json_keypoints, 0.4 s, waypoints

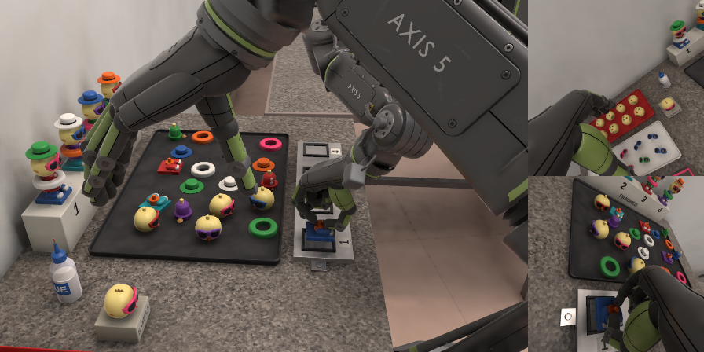R 355 24 38, -1 1 -100, 86 -52 -1, 5, tips 17 32 107, 19 60 108, 6 45 62, -10 42 56, -22 42 51. L 498 308 302, 0 0 -100, -100 0 0, 96, tips 15 12 123, 21 -106 124, 4 -106 125, -13 -107 122, -28 -104 102. Base. Camera 398 653 530, 7 -84 -54, -100 -8 0
{"right": {"points": [356.1, 23.5, 158.0, 344.4, 30.7, 38.2, 366.1, 17.7, 37.9], "thumb": [17.4, 32.2, 106.8], "index": [18.5, 59.6, 108.1], "middle": [6.2, 45.4, 62.4], "ring": [-10.0, 42.2, 55.9], "little": [-22.1, 42.4, 50.9]}, "left": {"points": [498.7, 307.9, 422.0, 440.5, 307.9, 302.2, 556.5, 308.0, 301.9], "thumb": [15.0, 12.0, 123.1], "index": [21.1, -105.6, 124.2], "middle": [4.0, -106.2, 125.3], "ring": [-12.6, -106.9, 121.5], "little": [-28.1, -104.4, 102.2]}, "base": [0.0, 0.0, 0.000]}

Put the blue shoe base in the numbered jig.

{"right": {"points": [360.7, 21.9, 144.2, 348.9, 30.6, 24.7, 365.9, 20.2, 24.0], "thumb": [18.0, 38.8, 103.6], "index": [19.8, 52.6, 104.2], "middle": [6.2, 45.0, 62.6], "ring": [-10.1, 42.4, 55.8], "little": [-21.4, 41.6, 51.6]}, "left": {"points": [498.4, 308.2, 422.0, 440.3, 308.3, 302.1, 556.3, 308.4, 301.9]}, "base": [0.0, -0.1, 0.000]}
